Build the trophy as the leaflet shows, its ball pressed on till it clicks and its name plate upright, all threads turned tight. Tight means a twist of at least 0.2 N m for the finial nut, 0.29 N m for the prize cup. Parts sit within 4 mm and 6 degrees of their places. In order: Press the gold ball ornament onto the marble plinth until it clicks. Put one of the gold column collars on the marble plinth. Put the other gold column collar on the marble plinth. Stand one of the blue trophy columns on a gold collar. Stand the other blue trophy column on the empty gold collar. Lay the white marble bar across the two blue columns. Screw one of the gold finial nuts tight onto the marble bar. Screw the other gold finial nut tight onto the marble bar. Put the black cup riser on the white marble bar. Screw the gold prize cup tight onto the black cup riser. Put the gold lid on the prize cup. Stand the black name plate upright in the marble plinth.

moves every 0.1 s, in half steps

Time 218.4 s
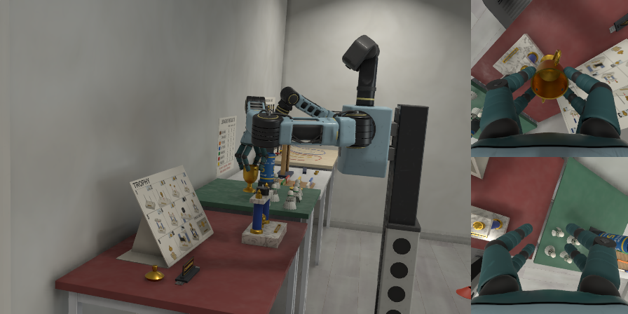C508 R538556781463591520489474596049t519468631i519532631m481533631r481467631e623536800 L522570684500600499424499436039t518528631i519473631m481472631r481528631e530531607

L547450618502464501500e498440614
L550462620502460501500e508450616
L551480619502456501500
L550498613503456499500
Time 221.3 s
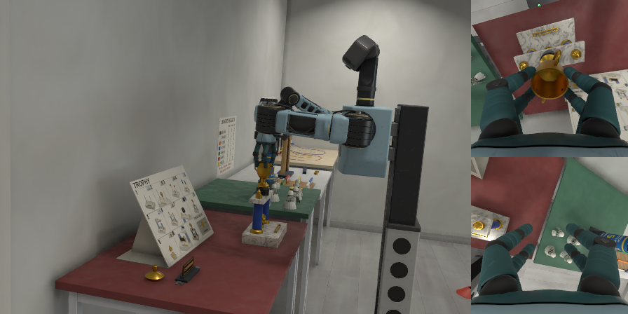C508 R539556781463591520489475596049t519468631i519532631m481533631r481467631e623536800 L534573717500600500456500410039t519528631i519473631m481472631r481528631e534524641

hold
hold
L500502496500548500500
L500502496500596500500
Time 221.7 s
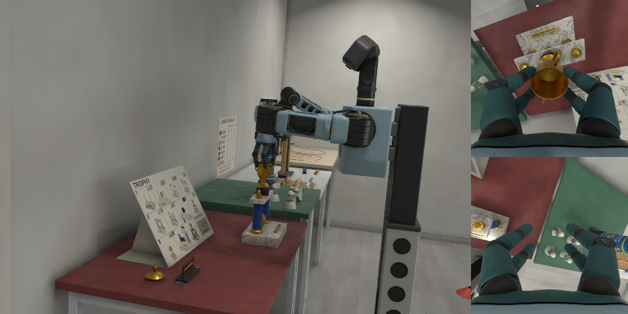C508 R539556781463591520489475596049t519468631i519532631m481533631r481467631e623536800 L534573717500600500444500417039t518528631i519473631m481472631r481528631e533525640

L499500497500632500500
L499500497500644500500
L499500497500646500500
L499500497500646500500
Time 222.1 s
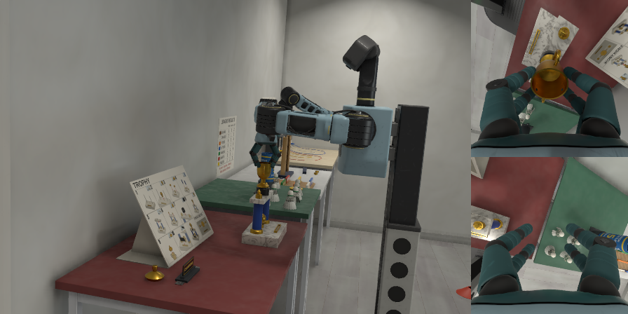C508 R539556781463591520489475596049t519468631i519532631m481533631r481467631e623536800 L534573717501600500401501487039t518528630i519472631m481472631r481528631e533525640

L501500498502646501500
L501500498502646501500
L501500498502646501500
L501500498500646500500
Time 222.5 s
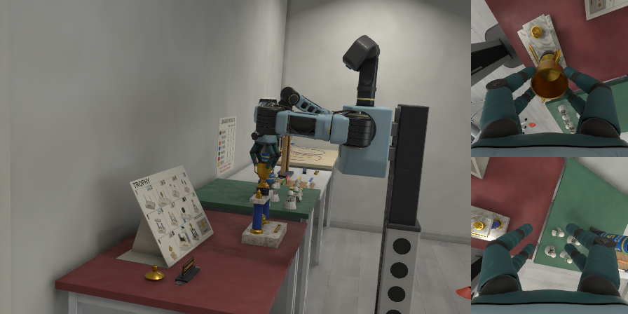C508 R539556781463591520489475596049t519468631i519532631m481533631r481467631e623536800 L534573717501600500427500568039t518528630i519473631m481472631r481528631e533525640

L501500498500646500500
L501500498500644500500
L502500497502644501500
L502500497502646501500
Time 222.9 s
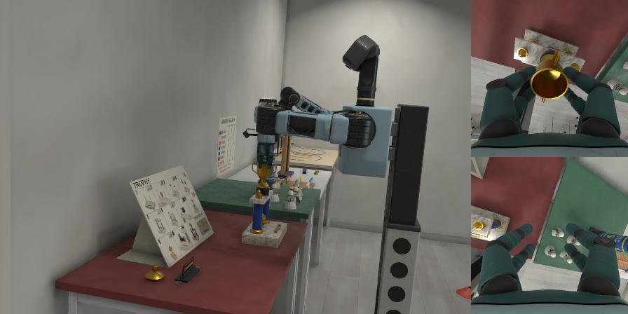C508 R539556781463591520489475596049t519468631i519532631m481533631r481467631e623536800 L534573717501600500505500600039t518528630i519473631m481472631r481528631e534525641

L502500497502646501500
L502500497500646500500
L502500497500646500500
L502500497500646500500
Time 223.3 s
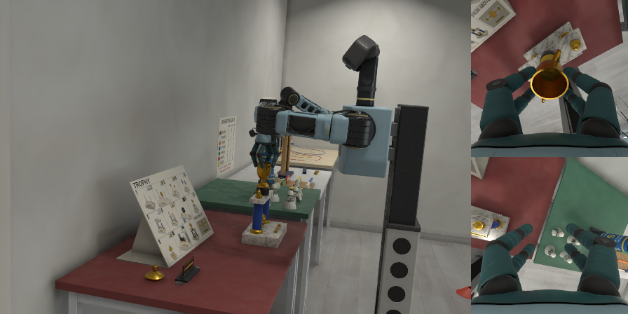C508 R539556781463591520489475596049t519468631i519532631m481533631r481467631e623536800 L534573717500600499580500560039t518528630i519473631m481472631r481528631e534525641

L502500497500646500500
L502500497500644500500
L502500497500644500500
L502500497500644500500
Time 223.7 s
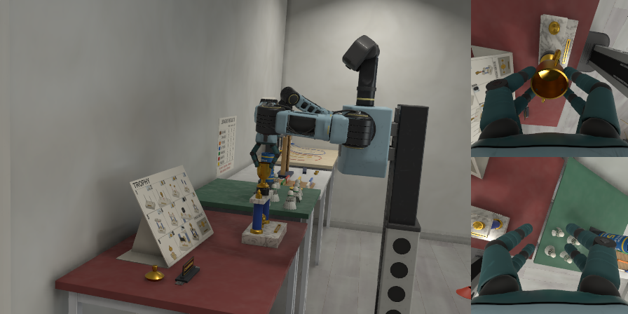C508 R539556781463591520489475596049t519468631i519532631m481533631r481467631e623536800 L534573717499600499597501478039t518528630i519473631m481472631r481528631e534525641

L502500497500646500500
L500500496500646500500
L500500496498646499500
L500500496498638499500
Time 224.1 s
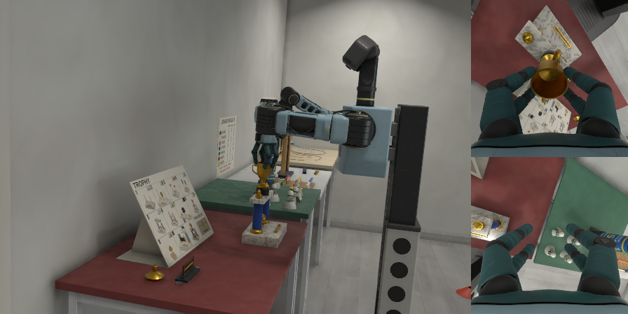C508 R539556781463591520489475596049t519468631i519532631m481533631r481467631e623536800 L534573717499600500545500411039t518528630i519472631m481472631r481528631e533525640

L500500496500596500500
L500500496500550500500
hold
hold
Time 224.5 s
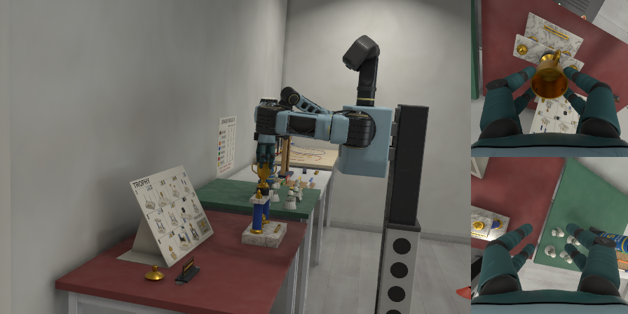C508 R539556781463591520489475596049t519468631i519532631m481533631r481467631e623536800 L534573717500600500515500401039t518528630i519472631m481472631r481528631e533525640

hold
Lt500494499i501513497m501513497r501487497
Lt500498500i500504499m500504499r500496499
Lt500501500i500499500m500499500r500501500
Lt500503500i500497500m500497500r500503500
Lt500505500i500495500m500495500r500505500
Lt500508500i500493500m500493500r500508500
Lt500506500i500493500r500506500
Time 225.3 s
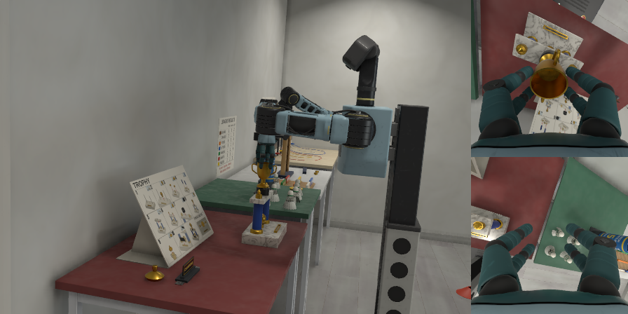C508 R538556781463591520489475596049t519468631i519532631m481533631r481467631e623536800 L534573717499600500515500401050t519533631i519467631m481467631r481532631e533525640

Lt500503500i500496500m500496500
L503496499m500499500
L503482499
L501468498501498498500
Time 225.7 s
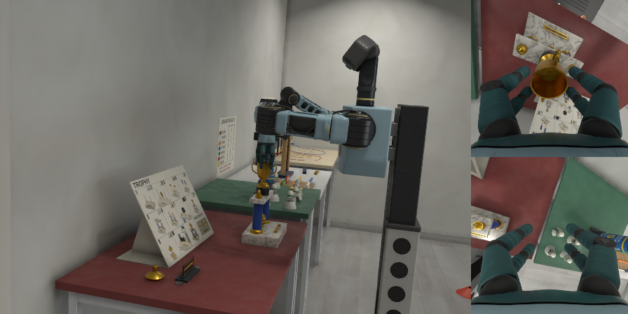C508 R539556781463591520489475596049t519468631i519532631m481533631r481467631e623536800 L534573717499600500515500401056t519536631i519463631m481464631r481536631e534525641

L502466497501484498500
L502472497500466500500
L502482497500440500500
L501492498500416500500
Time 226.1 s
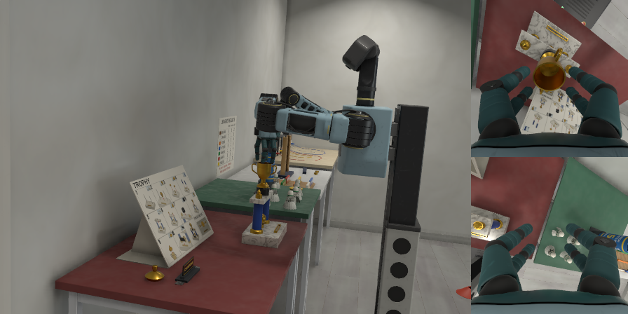C508 R539556781463591520489475596049t519468631i519532631m481533631r481467631e623536800 L534568717500600500532500405056t519536631i519463631m481464631r481536631e534522641

L501498498500390500500
L502500497500370500500
L502498497500360500500
L502498497500356500500e501502503
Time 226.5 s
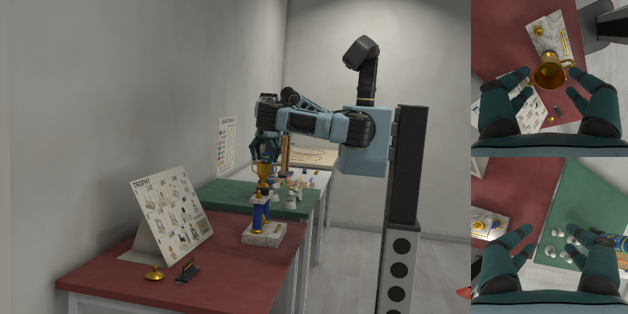C508 R539556781463591520489475596049t519468631i519532631m481533631r481467631e623536800 L534568717500600500587500450056t519536631i519463631m481464631r481536631e534522641

L502498497502354501500
L502500497502354501500
L502500497500354500500
L502498497500354500500
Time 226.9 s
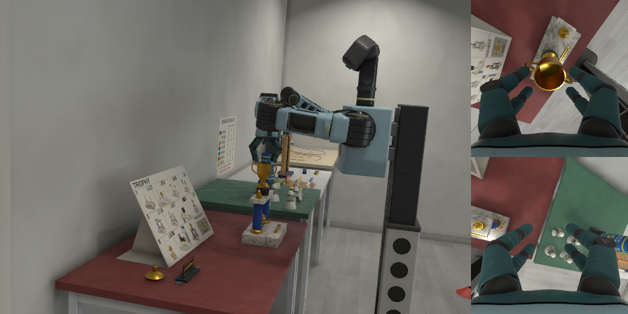C508 R539556781463591520489475596049t519468631i519532631m481533631r481467631e623536800 L534568717500600500594500535056t519536631i519463631m481464631r481536631e534522641

L501498498500354500500
L501498498500354500500
L502498497500354500500
L502498497500354500500
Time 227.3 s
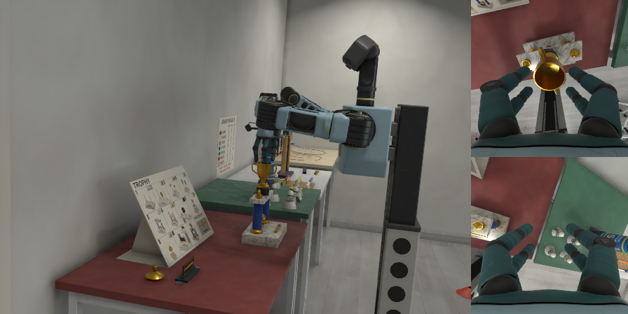C508 R539556781463591520489475596049t519468631i519532631m481533631r481467631e623536800 L534567717500600500533500594056t519536631i519463631m481464631r481536631e534521641

L502500497500354500500
L502500497500354500500
L502500497500354500500
L502498497500356500500
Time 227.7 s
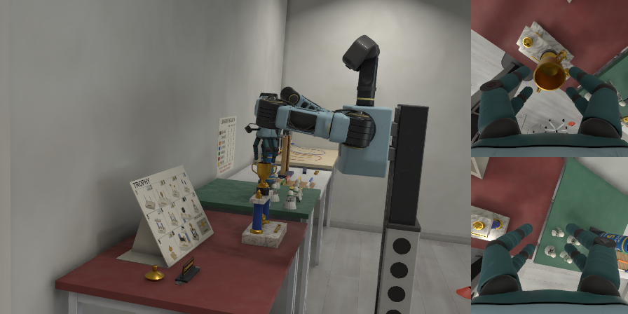C508 R539556781463591520489475596049t519468631i519532631m481533631r481467631e623536800 L534568717500600500449500586056t519536631i519463631m481464631r481536631e534520640

L501498498500356500500e501502506
L501498498500354500500
L501500498500354500500
L502500497500354500500
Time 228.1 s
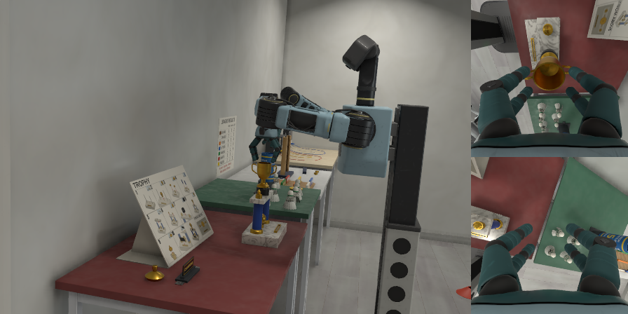C508 R539556781463591520489475596049t519468631i519532631m481533631r481467631e623536800 L534568717500600500401500516056t519536631i519463631m481464631r481536631e534520640

L502498497500354500500
L502498497500356500500
L502498497500368500500
L502500497500384500500
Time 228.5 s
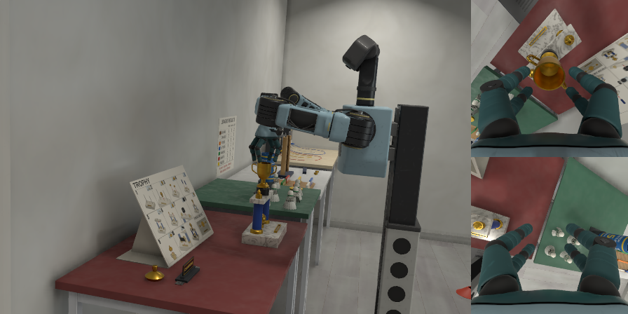C508 R539556781463591520489475596049t519468631i519532631m481533631r481467631e623536800 L534567717500600500423500436056t519536631i519463631m481464631r481536631e534518640

L501502498501410498500
L501504498501436498500
L502514497500464500500
L502524497500484500500
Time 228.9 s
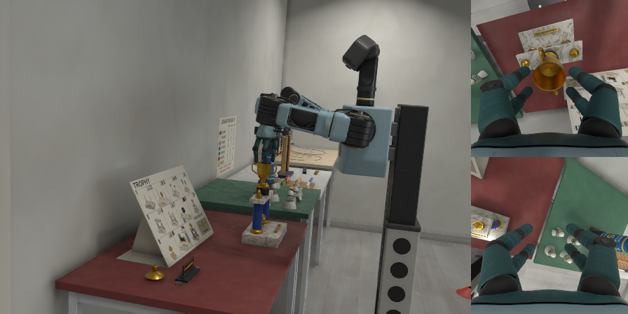C508 R539556781463591520489475596049t519468631i519532631m481533631r481467631e623536800 L534569717500600500458500409056t519536631i519463631m481464631r481536631e534518640

L502528497
L502526497
hold
hold
